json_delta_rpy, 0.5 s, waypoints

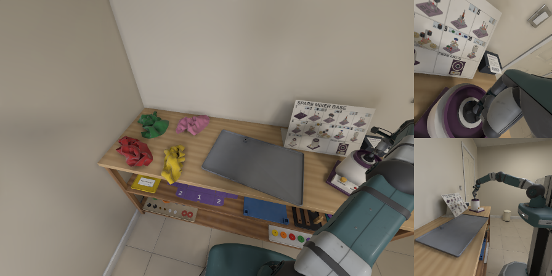R 639 -475 189, -11 10 -99, 75 -65 -15, 0, tips 21 43 81, 19 39 121, 6 44 74. Base. Camera 15 192 780, 69 15 -71, 21 -98 0

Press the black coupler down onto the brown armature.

{"arm": {"position": {"x": -3.4, "y": 1.6, "z": -4.6}, "rotation": {"roll": 0.7, "pitch": 1.3, "yaw": 0.3}, "thumb": {"thumb_x": 0.1, "thumb_y": 1.2, "thumb_z": -0.8}, "index": {"index_x": -3.3, "index_y": 21.6, "index_z": 6.2}, "middle": {"middle_x": -0.1, "middle_y": -0.4, "middle_z": 0.0}}}
